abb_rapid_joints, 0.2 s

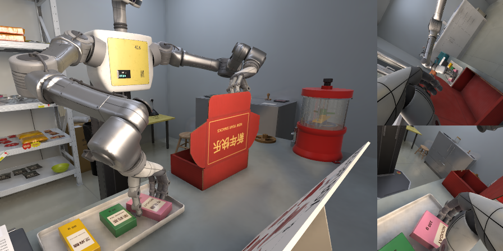R joints 59 47 -66 61 117 -76 -95, 665 -299 824, 0 0 -100, -32 95 0, 54, tips 12 14 134, 25 84 135, 7 84 135, -11 83 131. L joints 53 59 -42 105 107 -55 -58, 659 158 1050, 31 -27 -91, 14 96 -24, 79, tips 11 -4 134, 25 -98 135, 6 -99 135, -12 -99 131. Torso joints 765. Base. Camera 1089 -572 1165, -68 69 -25, 71 70 0
T_ROB_R: MoveAbsJ [59.3,47.3,-65.8,60.5,117.4,-75.8,-94.5], vmax, fine, tool0;
T_ROB_R: g_MoveTo 53.8;
T_ROB_R: Set_thumb [12.5,13.5,134.1];
T_ROB_R: Set_index [25.2,83.6,135.4];
T_ROB_R: Set_middle [6.7,83.5,135.1];
T_ROB_R: Set_ring [-11.1,83.0,131.4];
T_ROB_L: MoveAbsJ [53.1,59.1,-41.5,104.9,107.3,-55.3,-58.4], vmax, fine, tool0;
T_ROB_L: g_MoveTo 78.8;
T_ROB_L: Set_thumb [10.9,-3.5,133.8];
T_ROB_L: Set_index [25.3,-98.2,135.4];
T_ROB_L: Set_middle [6.4,-98.8,135.3];
T_ROB_L: Set_ring [-11.9,-98.8,131.4];
Set_torso [765.1];
Set_base [0.0,0.0,0.0];

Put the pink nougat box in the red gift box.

T_ROB_R: g_MoveTo 51.7;
T_ROB_R: Set_thumb [12.5,16.5,134.1];
T_ROB_R: Set_index [25.2,82.6,135.5];
T_ROB_R: Set_middle [6.7,84.5,135.2];
T_ROB_R: Set_ring [-12.1,83.0,131.4];
T_ROB_L: g_MoveTo 79.3;
T_ROB_L: Set_thumb [11.1,-4.1,133.5];
T_ROB_L: Set_index [25.3,-98.4,135.4];
T_ROB_L: Set_middle [6.4,-99.2,135.3];
T_ROB_L: Set_ring [-11.9,-99.0,131.3];
Set_base [0.0,0.1,0.0];
